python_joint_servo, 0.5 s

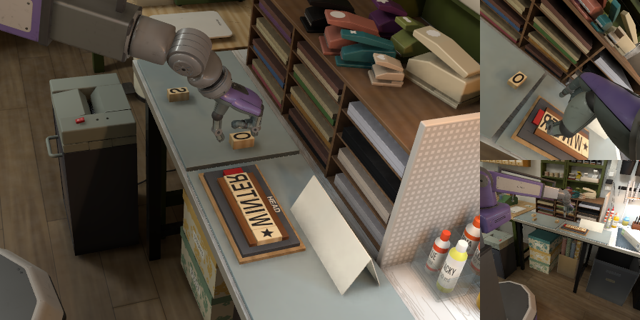R joints 37 79 111 22 -47 -38, 626 -354 886, 0 0 -100, 99 -16 0, 32, tips 15 12 122, 15 83 123, 6 36 87, -9 32 78, -18 32 70. Torso joints 698. Base. Camera 75 -1214 1613, 43 66 -61, 87 -49 8
arm.servo_j([0.648, 1.380, 0.111, 0.392, -0.826, -0.671])
arm.gripper.move(0.032)
arm.move_thumb(0.015, 0.012, 0.122)
arm.move_index(0.015, 0.083, 0.123)
arm.move_middle(0.006, 0.036, 0.087)
arm.move_ring(-0.009, 0.032, 0.078)
arm.move_little(-0.018, 0.032, 0.070)
torso.move(0.698)
base.move(0.000, 0.000, 0.000)

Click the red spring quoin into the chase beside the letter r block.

finish()
